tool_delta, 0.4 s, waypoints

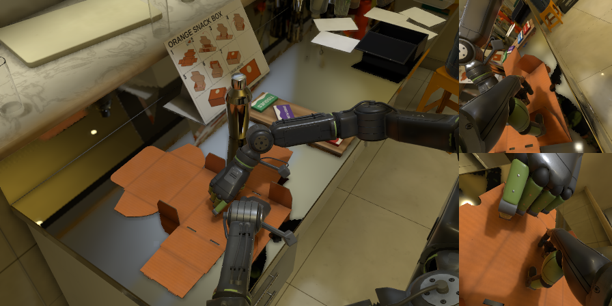R -21 911 781, -21 97 14, -60 -2 -80, 30, tips 15 16 107, 16 78 108, 6 44 74, -10 40 66, -22 39 60. L 51 884 680, -16 98 12, -42 4 -91, 30, tips 16 -15 107, 16 -77 108, 6 -44 74, -10 -40 66, -22 -39 59. Base. Camera 911, -1 67 74, 100 1 0

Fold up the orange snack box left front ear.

R508499520499501501501t499498502i500498501m500501501r500500500l500500500 L487546430500500512489t500494500i502509500m500500500r500500499l500500499 B501500500
